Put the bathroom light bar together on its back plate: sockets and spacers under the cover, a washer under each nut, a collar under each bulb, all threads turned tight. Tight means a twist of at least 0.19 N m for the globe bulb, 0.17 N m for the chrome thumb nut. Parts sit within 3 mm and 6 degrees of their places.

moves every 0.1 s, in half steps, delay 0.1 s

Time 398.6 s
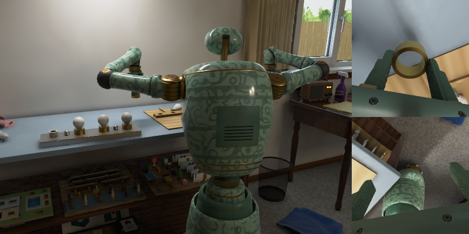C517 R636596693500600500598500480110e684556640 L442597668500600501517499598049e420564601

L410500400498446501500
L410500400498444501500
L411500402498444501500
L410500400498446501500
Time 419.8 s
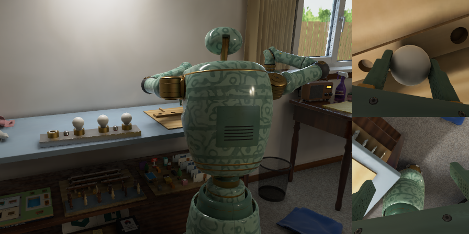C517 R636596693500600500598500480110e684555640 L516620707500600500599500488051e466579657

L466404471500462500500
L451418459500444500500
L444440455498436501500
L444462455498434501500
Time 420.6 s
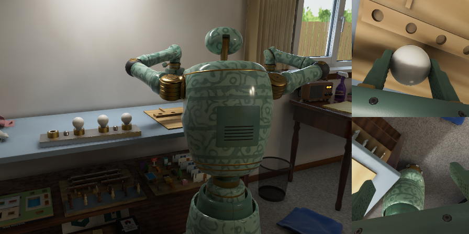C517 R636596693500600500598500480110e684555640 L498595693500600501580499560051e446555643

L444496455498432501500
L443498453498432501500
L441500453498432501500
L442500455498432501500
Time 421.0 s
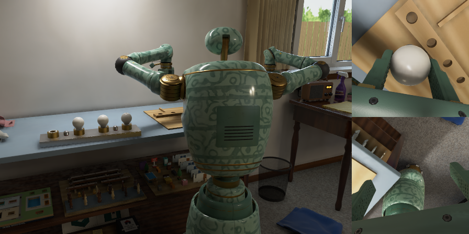C517 R636596693500600500598500480110e684555640 L485594683500600501540499592051e436551631

L442500455498432501500
L443500453498434501500
L443498453498434501500
L442498455498432501500
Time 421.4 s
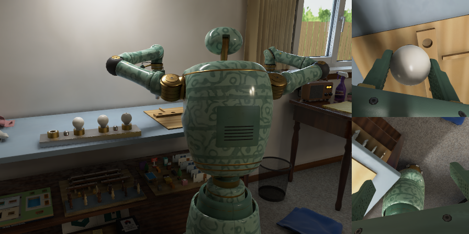C517 R636596693500600500598500480110e684555640 L474594675500600501497499600051e428550617

L444500455498432501500
L444500455498434501500
L444498455498434501500
L444498455500432500500
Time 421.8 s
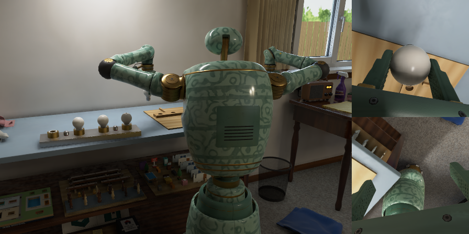C517 R636596693500600500598500480110e684555640 L461594663500600500444500583051e423552603

L444500455501434502500
L441500453499434503500
L443498453498434501500
L444498455498432501500
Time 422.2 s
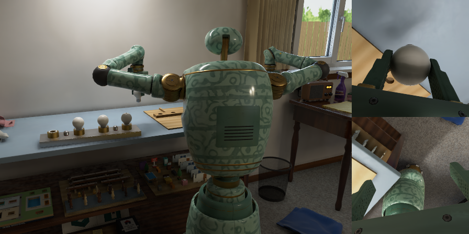C517 R636596693500600500598500480110e684555640 L448594654500600500411500546051e420559590

L444500455498434501500
L446500456498436501500
L455498464498446501500
L466498473498460501500
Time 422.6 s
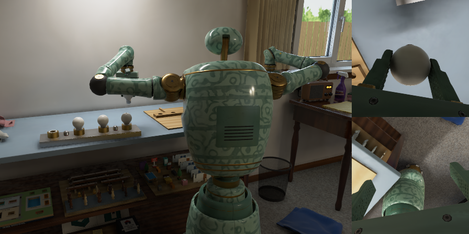C517 R636596693500600500598500480110e684555640 L437594644500600500400500498051e419568580

L469498476499466503500
L469498476499466503500
L463498468500456500500
L451500459500442500500
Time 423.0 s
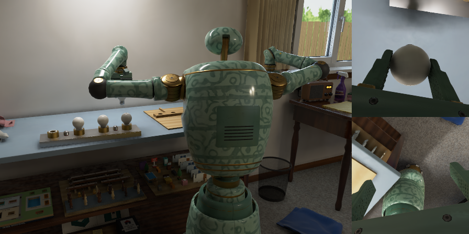C517 R636596693500600500598500480110e684555640 L431594639500600499404500473051e420569574

L445500452500434500500e514492445
L446498454500434500500e516480443
L445498452500432500500e518474444
L448500453500434500500e519472452
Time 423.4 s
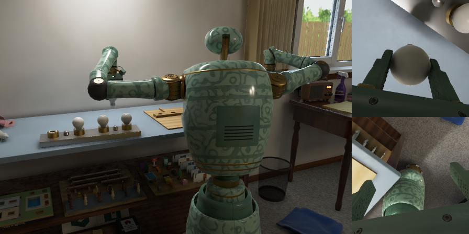C517 R636596693500600500598500480110e684555640 L419594629501600499429500430051e422568563

L446500454500434500500e521464454
L445498452500432500500e522458457
L445498452500434500500e521464466
L445498452499434503500e518476471
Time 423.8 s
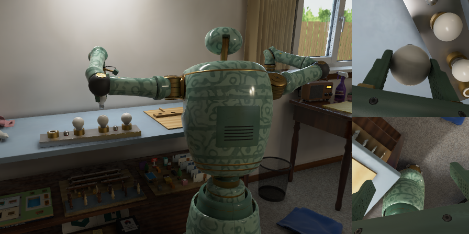C517 R636596692500600500598500480110e684555640 L407594619501600500472500404051e427560553

L445500452499434503500e516484476
L447500452500432500500e513486481
L447500452500432500500e512486484
L447498452500434500500e509486489
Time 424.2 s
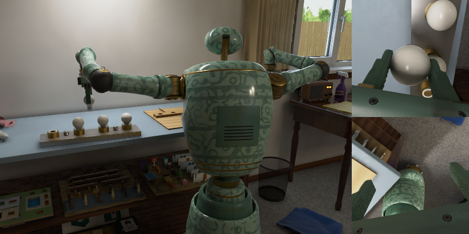C517 R636596693500600500598500480110e684555640 L395594608501600500522500402051e430556547

L445498452500434500500e508486493
L445500452500434500500e507486496
L446502454500434500500e504488499
L445504450500434500500e501490502
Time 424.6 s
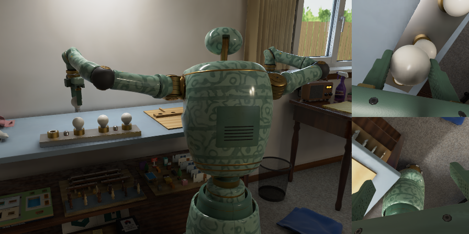C517 R636596693500600500598500480110e684556640 L383594598501600500566500425051e432553546

L438508444500434500500e498496507
L430516438499436503500
L428532439499450503500
L434548443501466502500
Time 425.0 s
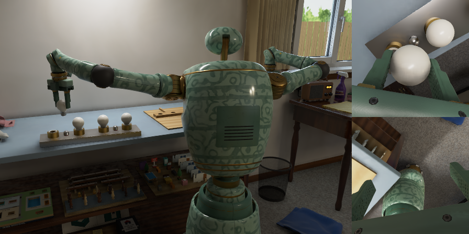C517 R636596693500600500598500480110e684555640 L370596586501600501594499466051e431552548

L456554461500482500500
L480550483498494501500
L495532497
L501516502
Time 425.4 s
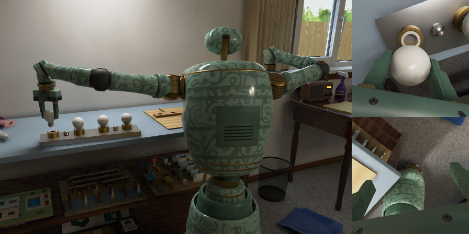C517 R636596693500600500598500480110e684555640 L360607577501600500598499483051e428556551

L502506499
L502504499
hold
L500500500
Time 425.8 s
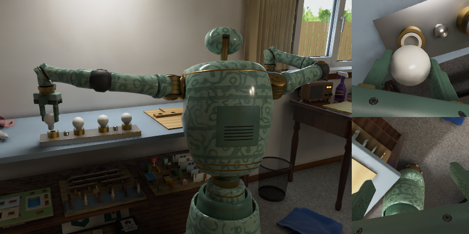C517 R636596693500600500598500480110e684555640 L361609577500600500598500482051e428557551

hold
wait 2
L501500504
L502502508
L503504510
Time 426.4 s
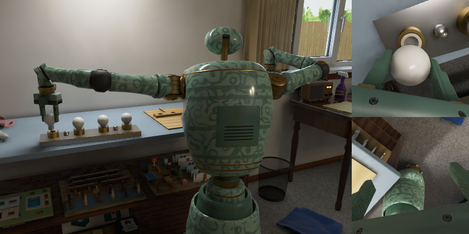C517 R636596693500600500598500480110e684555640 L360609577500600500598500482051e428557551

L502508508e498510501
L501508504
L501510502
L500510500
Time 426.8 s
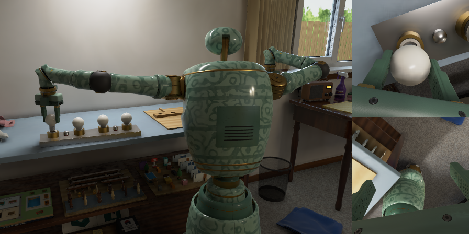C517 R636596693500600500598500480110e684555640 L361611579500600500598500482051e428558551

L500510500
L500510500
L499510498
L499508498
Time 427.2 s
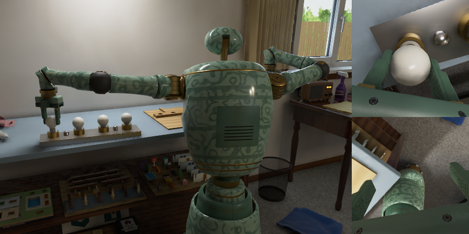C517 R636596693500600500598500480110e684555640 L361613580500600500598500482051e427559551

hold
L500502500
hold
hold
L500502500501546502500
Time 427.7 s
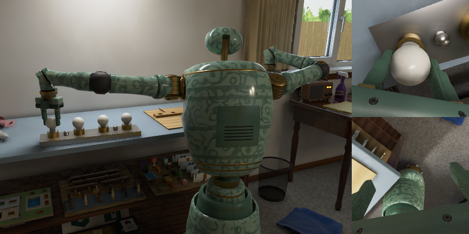C517 R636596693500600500598500480110e684555640 L361614579500600500598500482051e427559551

L500502500501592502500
L499502498503610501500e497528497
L499502498503612501500
L500502500503614501500
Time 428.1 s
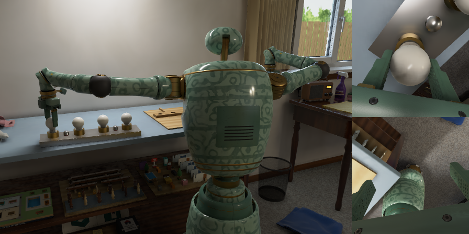C517 R636596693500600500598500480110e684555640 L361614579501600500568499427051e427562551

L500502500503614501500e498524501
L500502500503614501500
L500502500503614501500
L501502502503614501500e497526503
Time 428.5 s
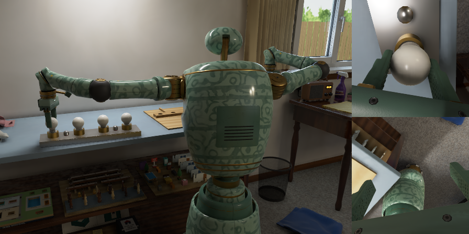C517 R636596693500600500598500480110e684555640 L361614579501600499492499400051e427567551

L501502502503614501500
L501502502504614499500
L501502502504614499500
L501502502504612499500e498522507
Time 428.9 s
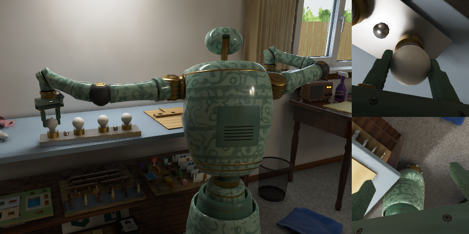C517 R636596692500600500598500480110e684555640 L361615579500600499427499431051e427571551

L501502502504612499500
L501502502502614499500e497524509
L502502499502614499500
L502502499502614499500
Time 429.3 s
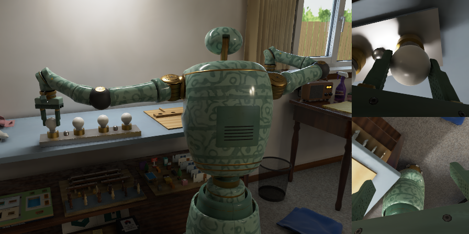C517 R636596693500600500598500480110e684555640 L361615579500600499402500518051e426575553

L502502499502614499500e497518509
L502502499500614500500
L502502499500614500500
L500502500500614500500e498518513
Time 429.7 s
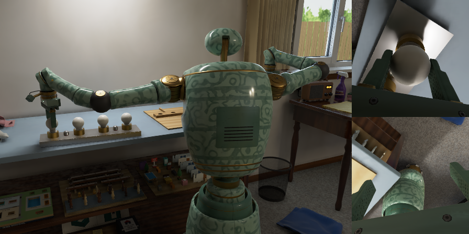C517 R636596693500600500598500480110e684556640 L361615579500600499439500579051e426579554

L500502500500612500500
L500502500500612500500e503506503
L502502499501604502500
L501502497501564502500e502498493
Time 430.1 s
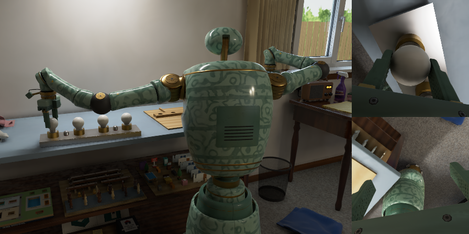C517 R636596693500600500598500480110e684555640 L361615580500600499528501596051e425582556

L499502498500524500500
hold
hold
L499500498500500500500
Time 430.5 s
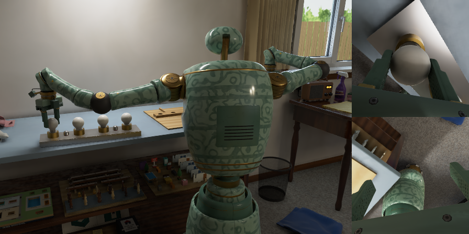C517 R636596693500600500598500480110e684555640 L361615580500600499546500589051e426581556

hold
hold
hold
L500500500500500500500
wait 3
L499500498500500500511
L501500497500498500500
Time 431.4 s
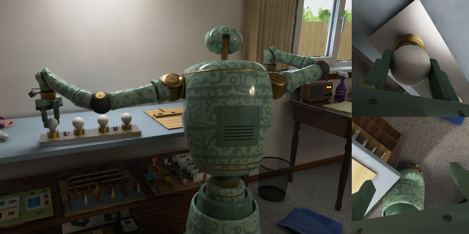C517 R636596693500600500598500480110e684555640 L361615580500600500546500589051e425581556

L502502499500488500500
L502500499500450500500
L499500498500408500500e501488491
L499498498499388498500
